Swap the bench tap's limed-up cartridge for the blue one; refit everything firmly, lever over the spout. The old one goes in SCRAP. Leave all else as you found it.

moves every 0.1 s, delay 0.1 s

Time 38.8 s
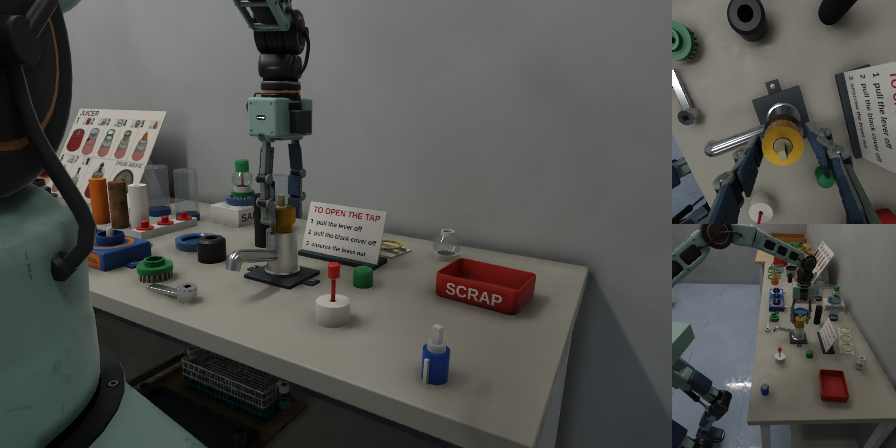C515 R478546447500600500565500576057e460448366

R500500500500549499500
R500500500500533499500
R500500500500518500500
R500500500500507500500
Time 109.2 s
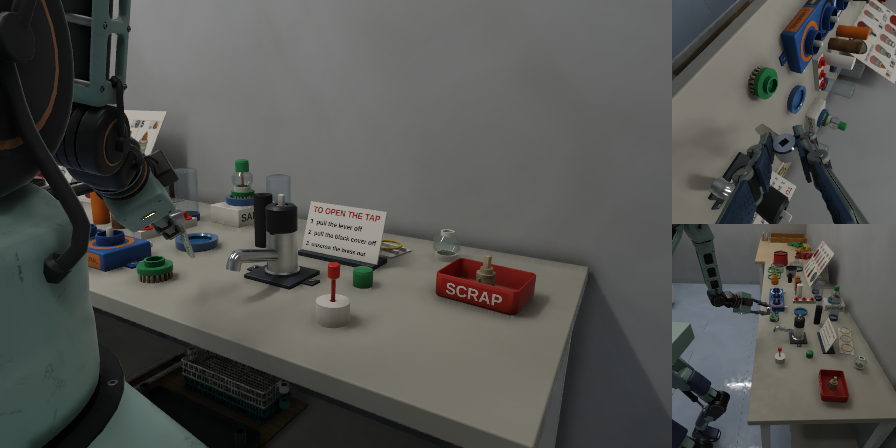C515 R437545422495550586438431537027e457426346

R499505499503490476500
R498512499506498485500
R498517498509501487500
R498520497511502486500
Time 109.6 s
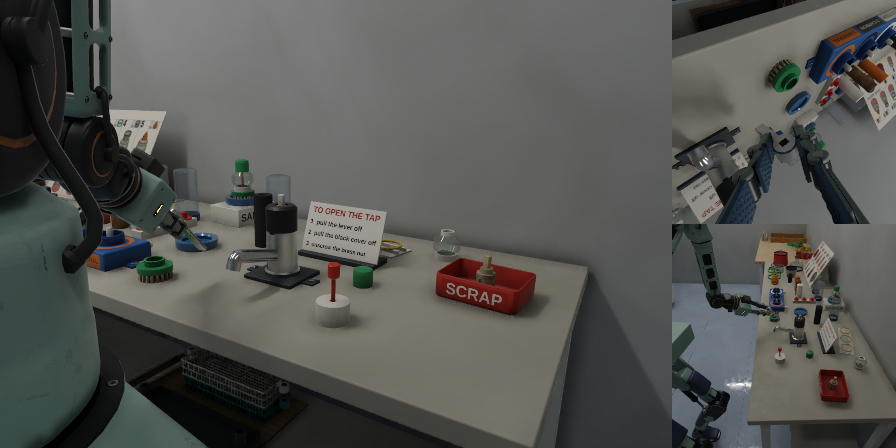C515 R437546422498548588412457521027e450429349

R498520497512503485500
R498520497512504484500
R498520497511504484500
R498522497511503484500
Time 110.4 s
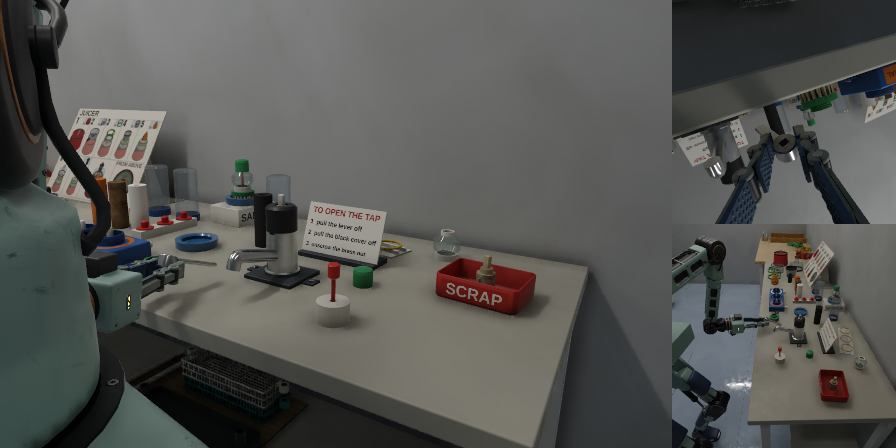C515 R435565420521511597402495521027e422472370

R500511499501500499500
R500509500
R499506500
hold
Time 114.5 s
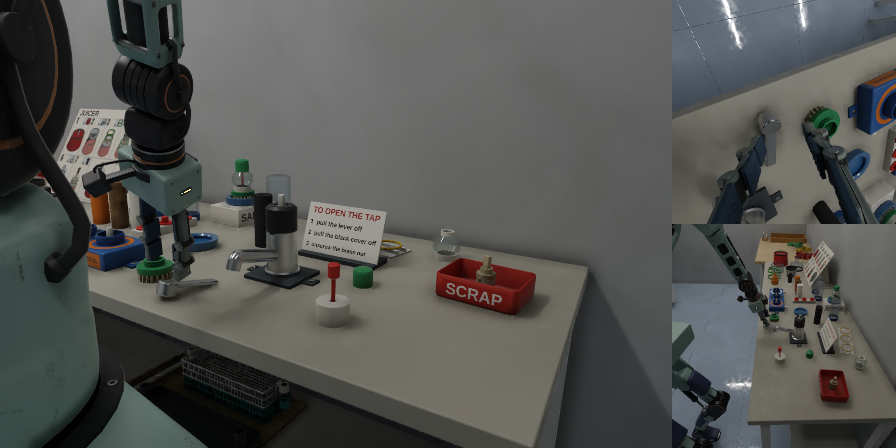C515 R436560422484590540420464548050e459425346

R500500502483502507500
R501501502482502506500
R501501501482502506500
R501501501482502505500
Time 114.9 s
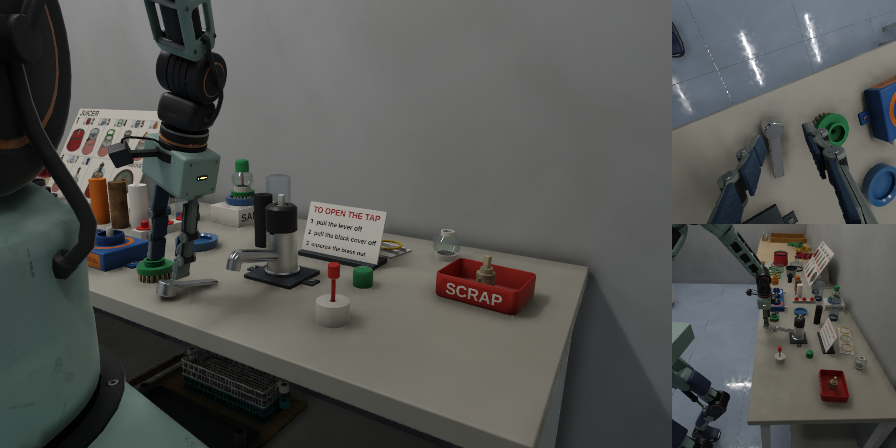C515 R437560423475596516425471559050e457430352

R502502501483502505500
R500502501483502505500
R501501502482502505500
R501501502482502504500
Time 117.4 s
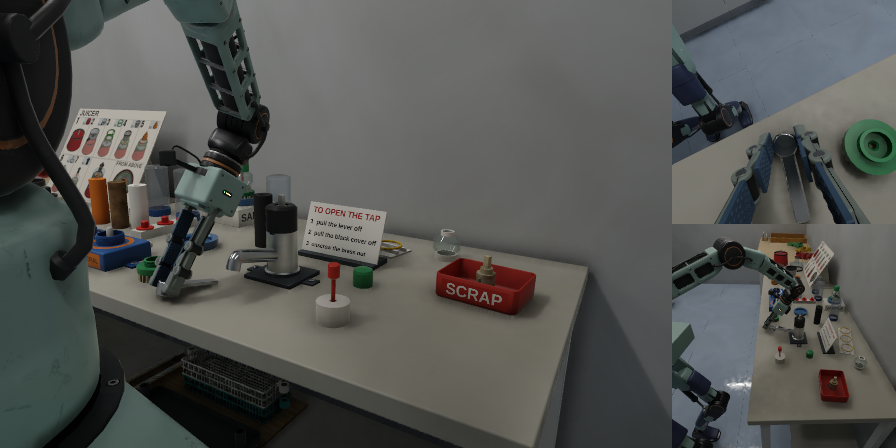C515 R436569423463585462429500570029e459464375

hold
hold
hold
hold
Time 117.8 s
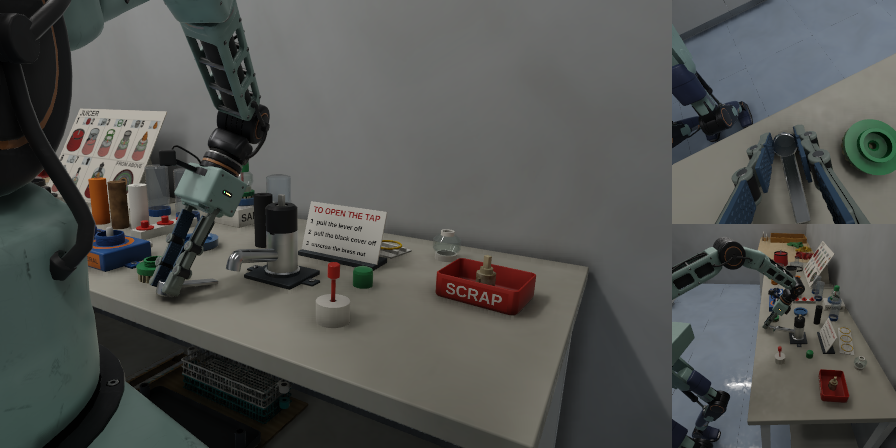C515 R436569423463585462429500570028e459464375

hold
R500492500
R501483501501498500500
R503481502505493502500
R505484502508488503500
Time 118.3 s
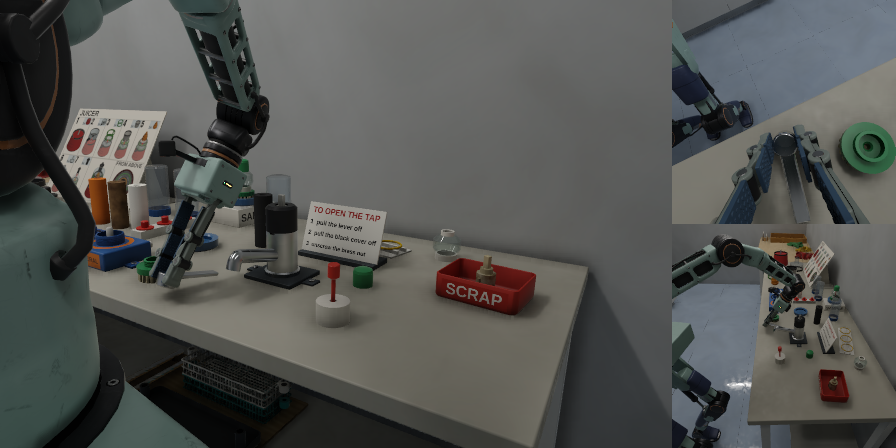C515 R437564423463585463427499569028e459462374

R507487503509485504500
R506489503509484504500
R506491503509484503500
R507491503509483503500
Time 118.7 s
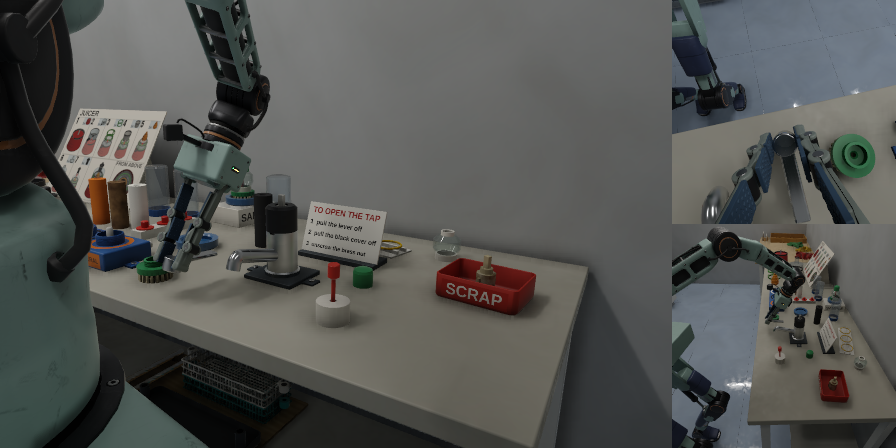C515 R439559424466587466416487552028e461456371

R507491503509483503500
R508492503509483503500
R508492503509483503500
R507493503508483502500
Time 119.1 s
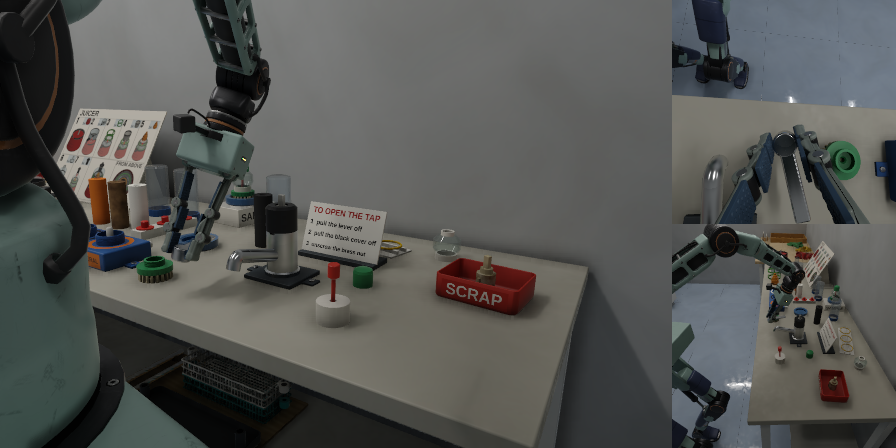C515 R442555426470591471406477523028e463452369

R507493503508483502500
R506493503509483502500
R507493503508483502500
R507493502508483502500
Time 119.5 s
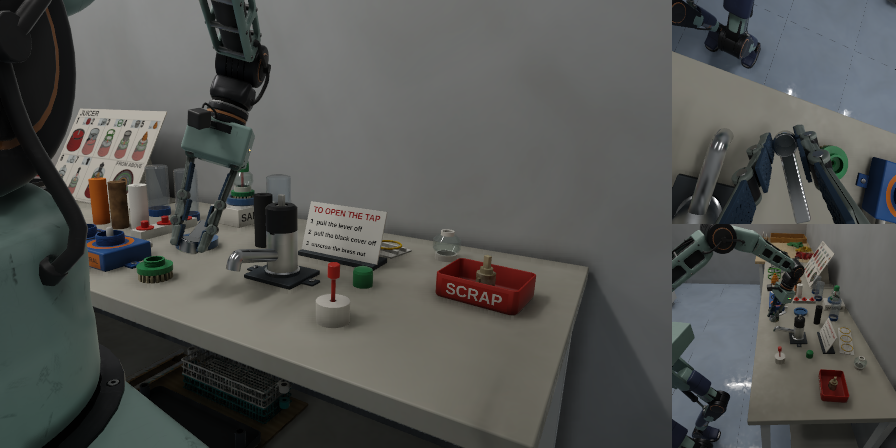C515 R445552427474593475404472495028e464448367

R507494503508483502500
R507493503508482501500
R507493503507482500500
R507494503507483500500
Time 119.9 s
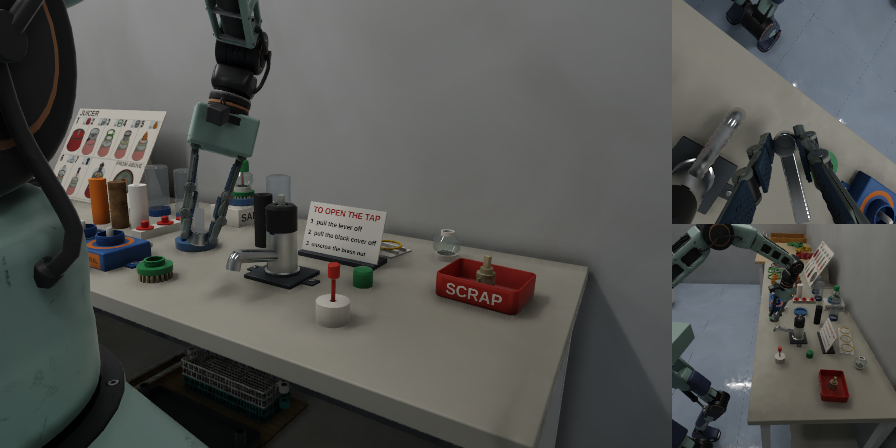C515 R448549428478596480410472466028e466445364

R507494503507483501500
R507494503506482501500
R507494503506482500500
R507494503507482500500
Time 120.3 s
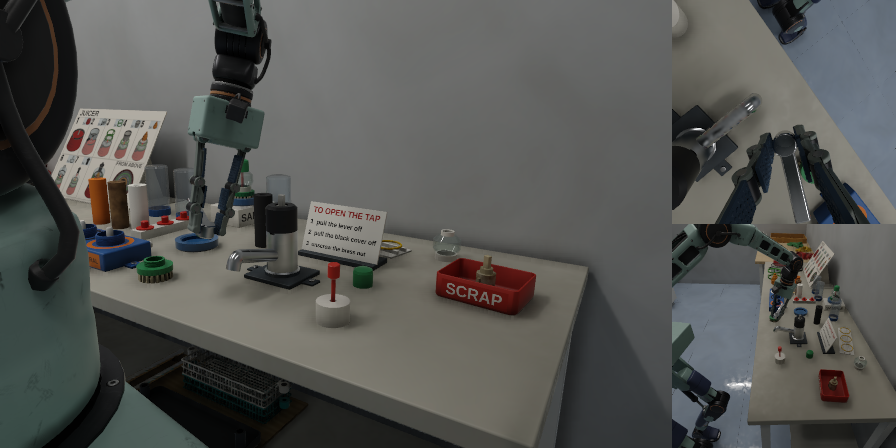C515 R451547430482597484423476441028e468442362

R507494502506482500500
R507494503506482499500
R507494503506482499500
R507493502506482499500
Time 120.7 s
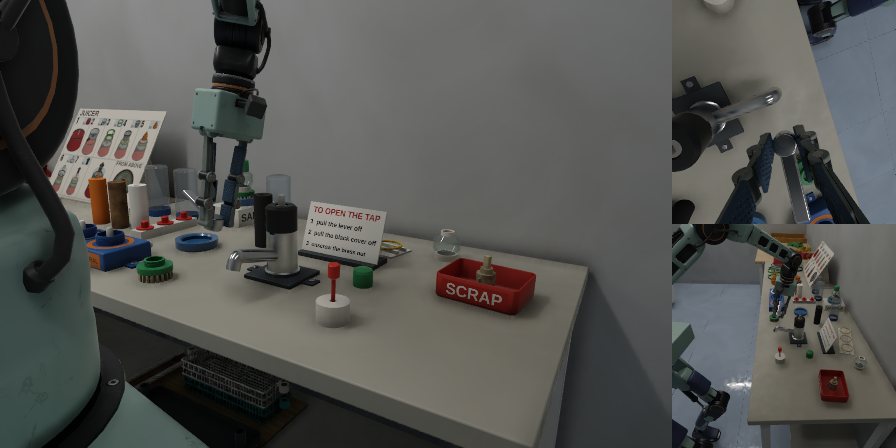C515 R454544431486598489442483420028e470440360

R507494503505482499500
R507495503505482499500
R507495503505482498500
R507493503505481498500
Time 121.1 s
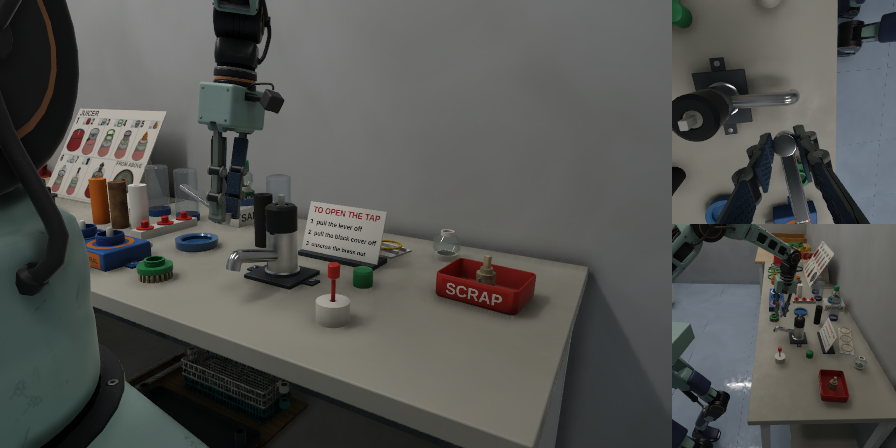C515 R457542432490599493463490408028e471437357

R507493503505481498500
R508495503504482498500
R507495502504482497500
R507494503504481497500
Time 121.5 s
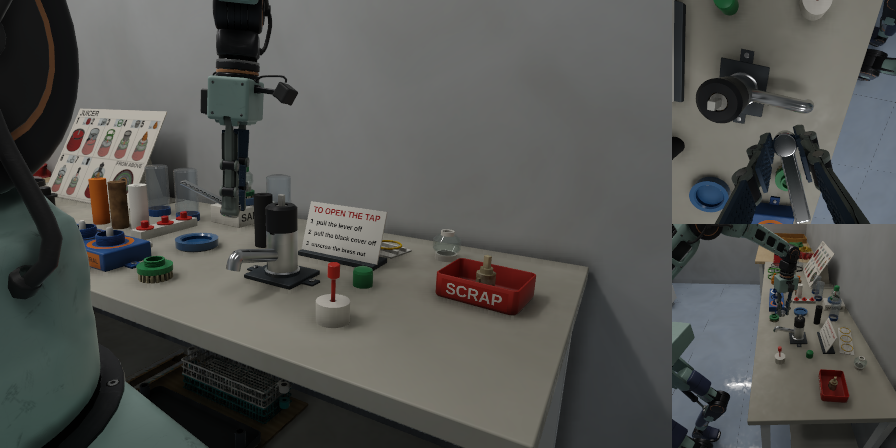C515 R461539434495600499494498400028e473435355

R507493503504481497500
R507494503504482497500
R507495503503482497500
R507494503503481496500
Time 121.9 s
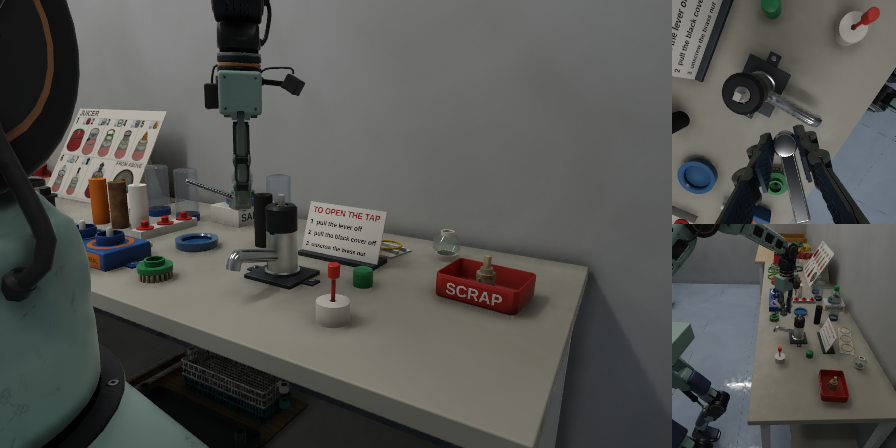C515 R463537435499600503519503402028e474433353

R507494503503482496500
R507494502503482496500
R507494503503482496500
R507494503503481496500
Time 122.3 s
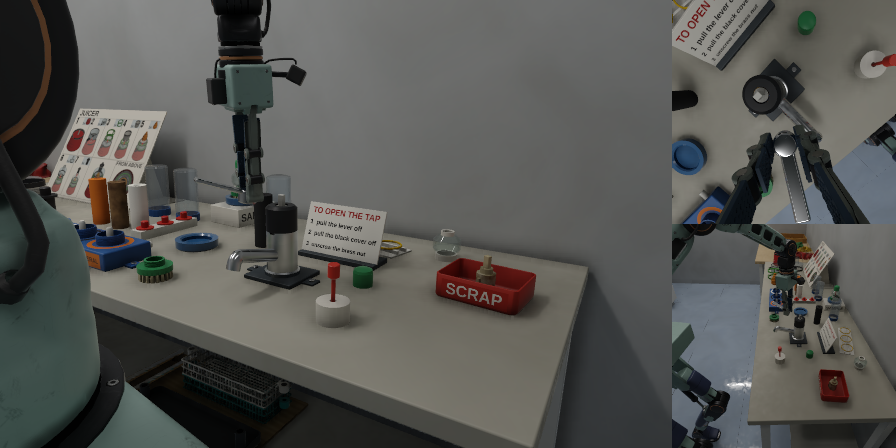C515 R467534436503600509549506413028e476432350

R507494503502482495500
R507494503502482495500
R507495503502482495500
R507495502501483495500
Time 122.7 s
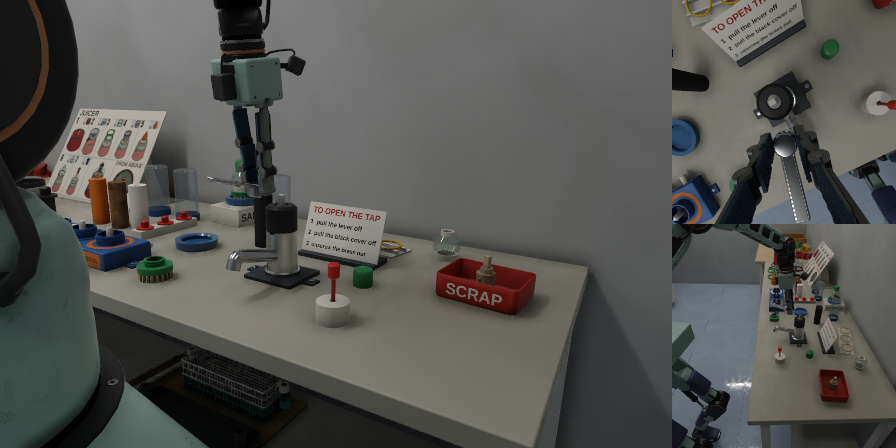C515 R470532438507599514572504431028e477430348

R504497501501490497500
hold
hold
R500499500500500500500
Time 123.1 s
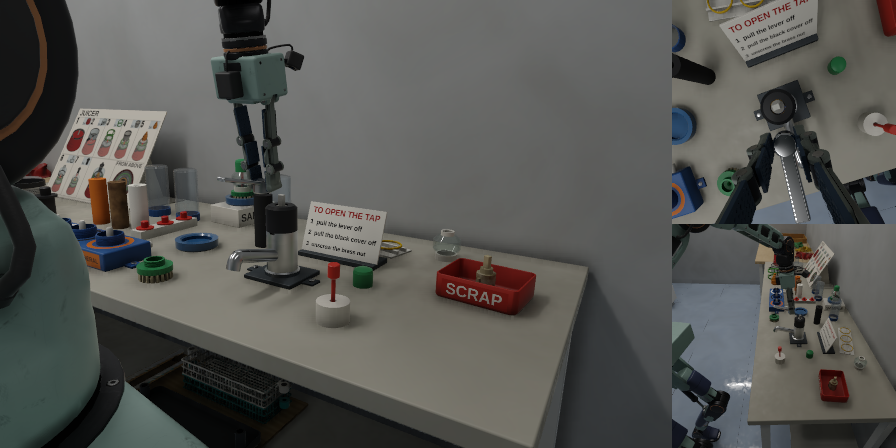C515 R471531438509598516580502440028e478429347

R500499500500499499500
R502498501500495498500
R503498502500491497500
R503498501500493498500
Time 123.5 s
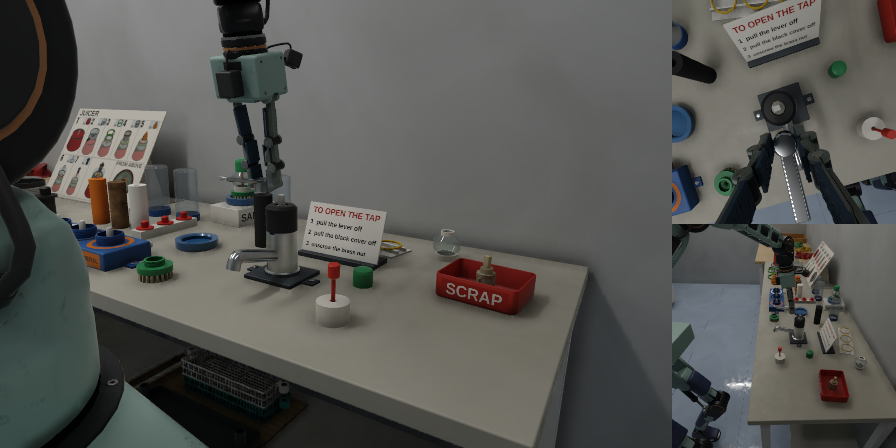C515 R472530438510598516582501443028e478429347

R501499500
hold
hold
R504500507
R509500514
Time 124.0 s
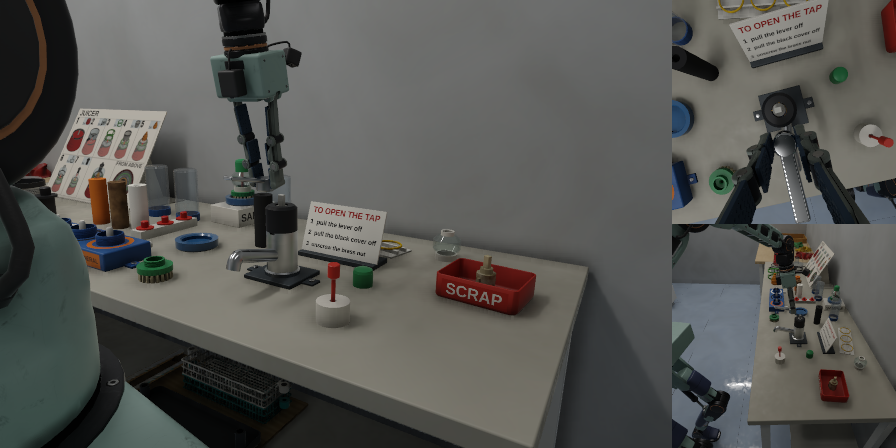C515 R472530438511598517585500448028e478429347

R512504519
R512506520501500500500
R508509514
R503510506
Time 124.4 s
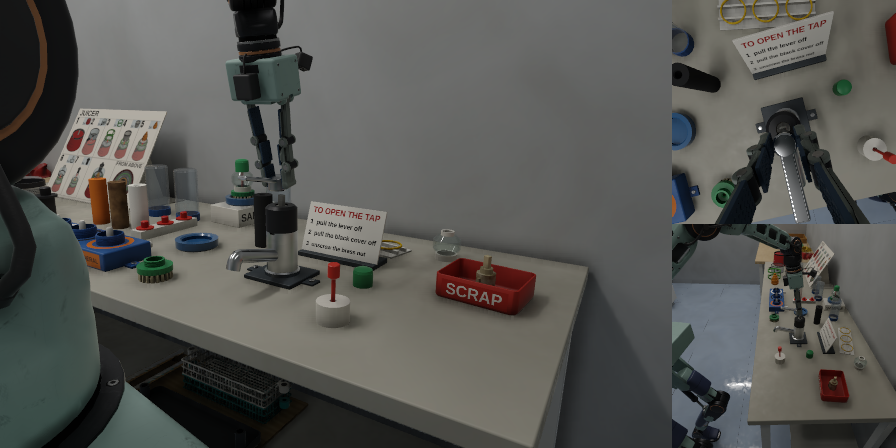C515 R477531446511598517585500448028e480434352

R501509501501500500500
R500508499
R500505500
R500502500
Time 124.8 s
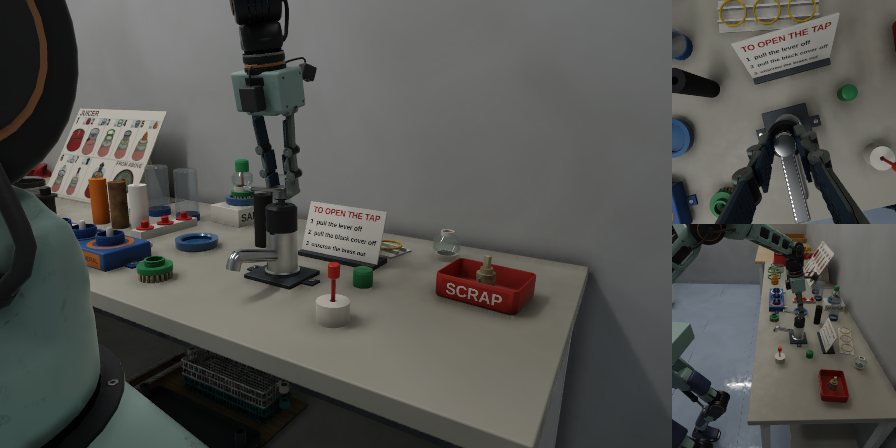C515 R478535447511598518585500448028e481436354

hold
hold
R500507500
R500514500
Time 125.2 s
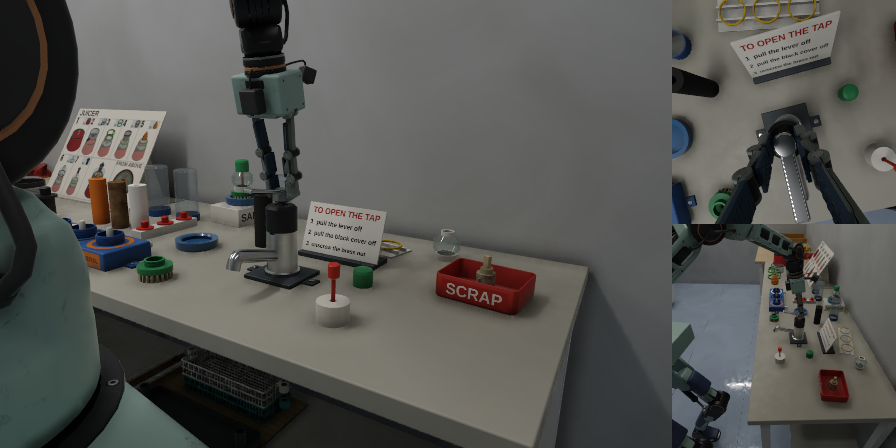C515 R478536447511598518585500448028e481437354

R500516500
R500520500
R500524500
R500526500
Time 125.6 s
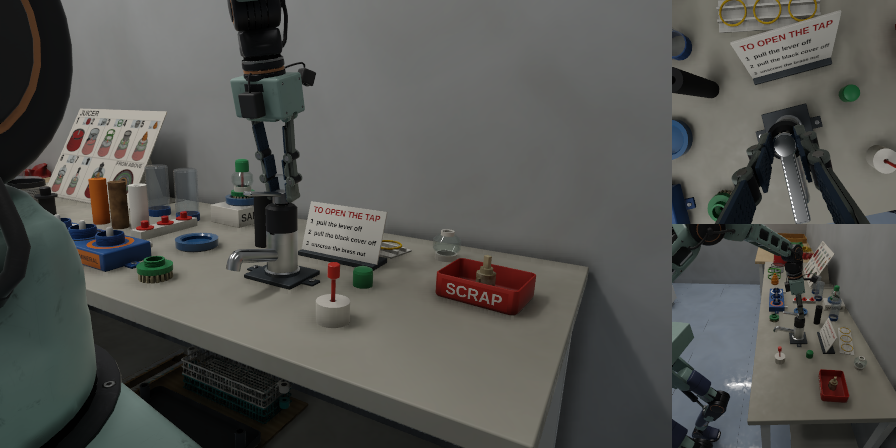C515 R478537447511598519585501448028e481437354

R500526500
hold
hold
R500515500
R500508500
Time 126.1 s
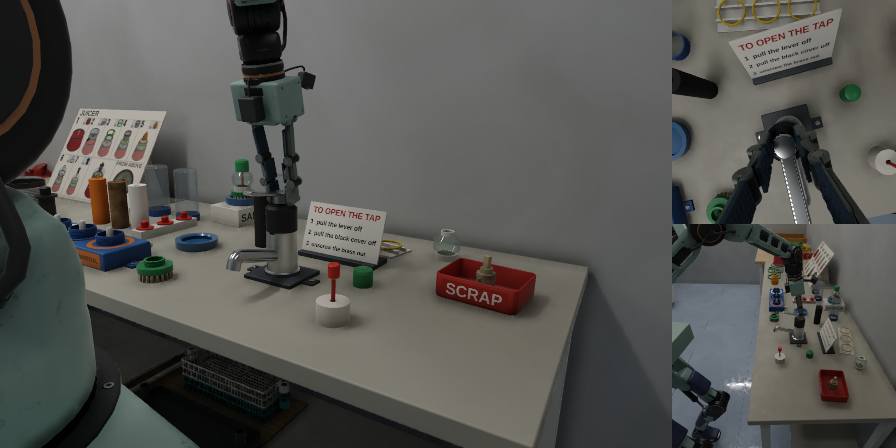C515 R478538447511597519585501448027e480437355

R500502500
R500496500
R500495500
hold
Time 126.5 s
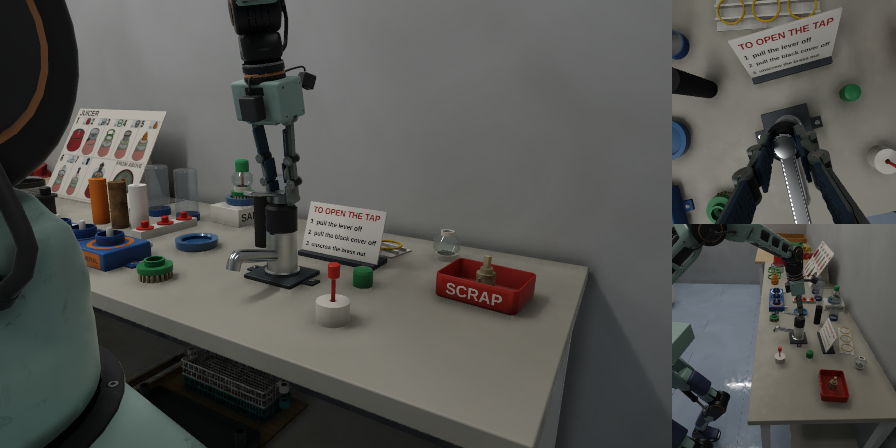C515 R478538448511598518585500448027e481437354

hold
R500497500
R500499500499500500524
hold
hold
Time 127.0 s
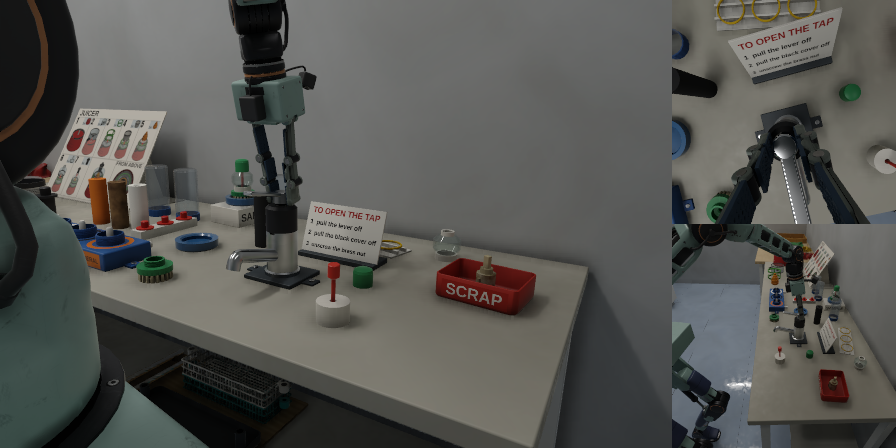C515 R478538448511598518585500448031e481437355

hold
R499500499
R499492498
R498483496
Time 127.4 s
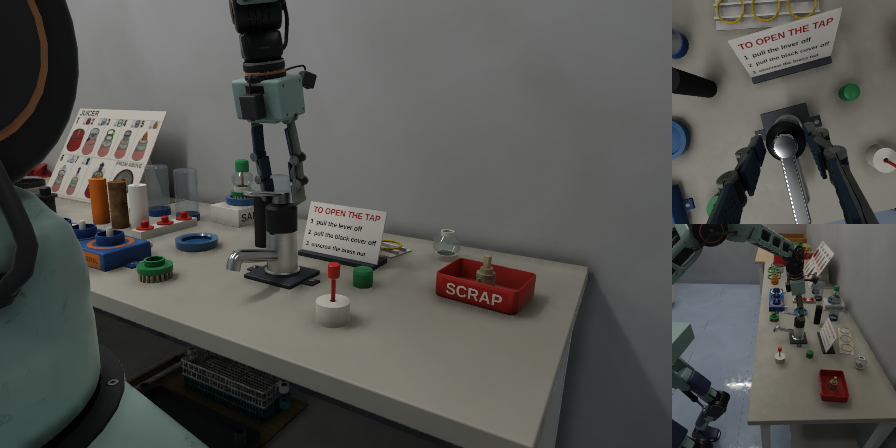C515 R478538448511598517585500448052e481437355

R494475495502499500500
R489471494504499499500
R479470493508498497500
R469472492512497495528
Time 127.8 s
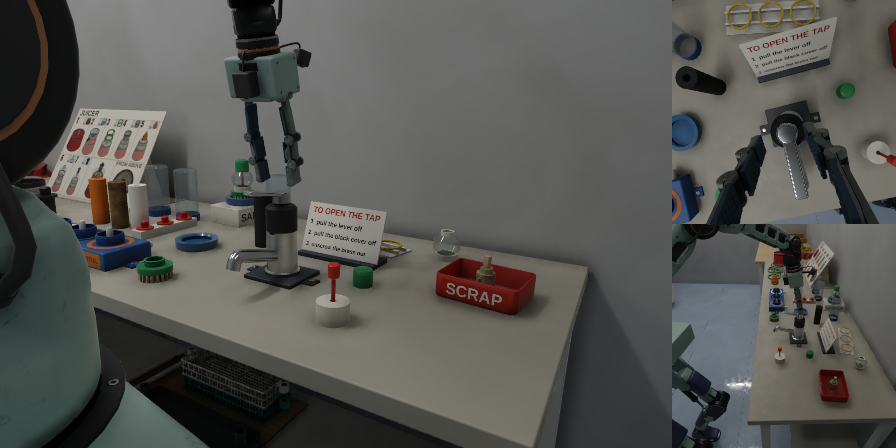C515 R475528446511597520586501448052e479432349

R463475492514496494500
R463478493515496493500
R466481494514496493500
R468482494513496494500
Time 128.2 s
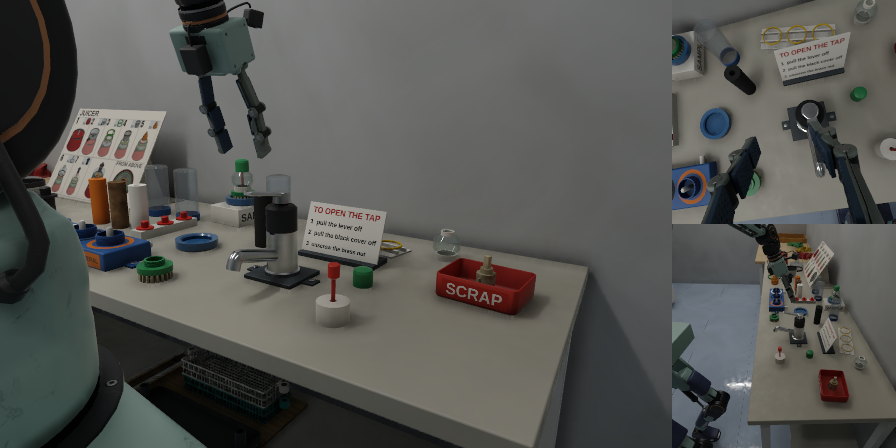C515 R460517442518590540589503454072e468420336

R477486496509497496500
R485491497506498497500
R493497499
hold
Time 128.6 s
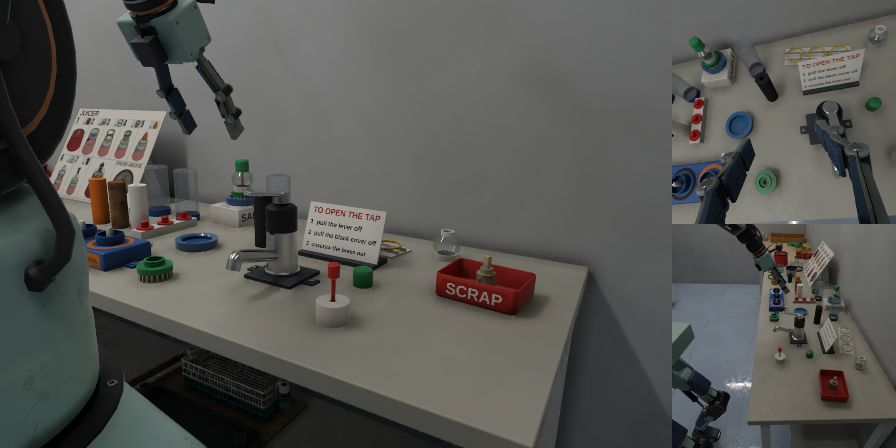C515 R450511440521581554591504459080e461415328

hold
hold
hold
hold
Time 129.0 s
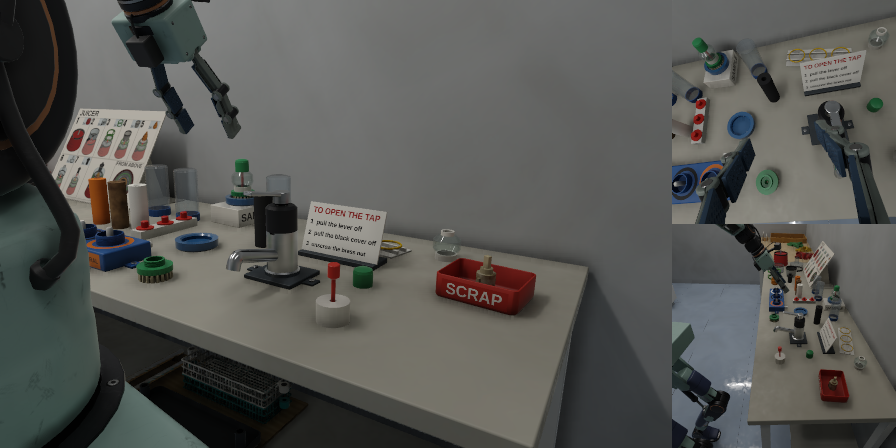C515 R449511440522581555591504459080e460415328

hold
hold
hold
hold
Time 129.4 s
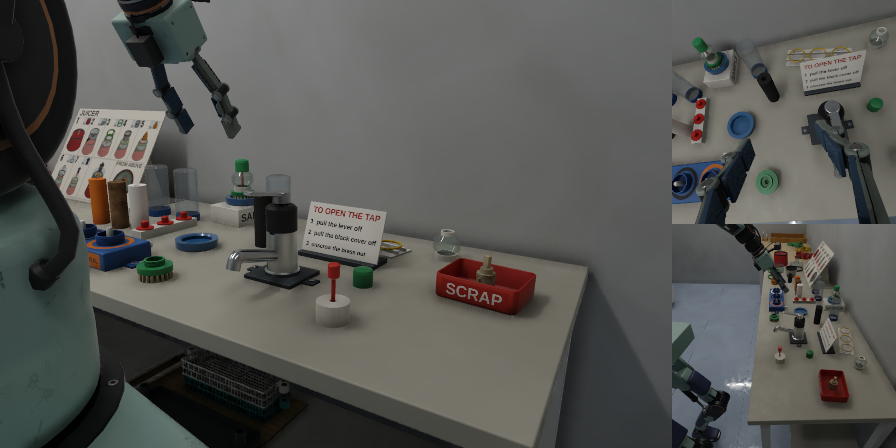C515 R449511440522581555591504459080e460415328

hold
hold
hold
hold
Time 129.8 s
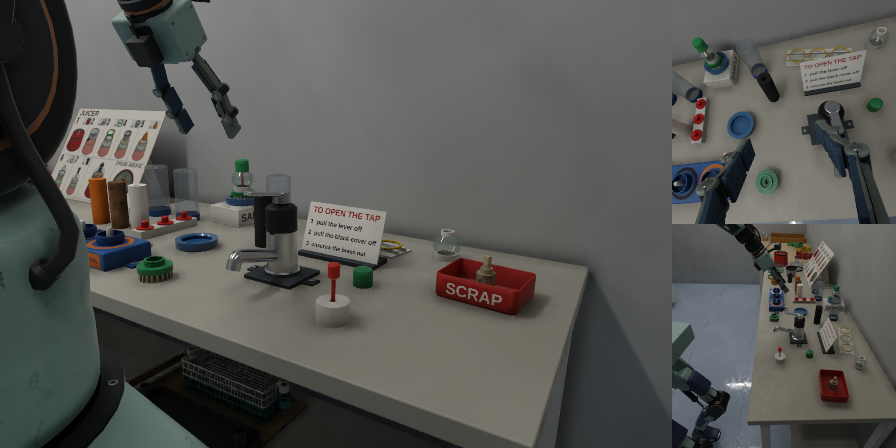C515 R449511440522581555591504459080e460415328

done
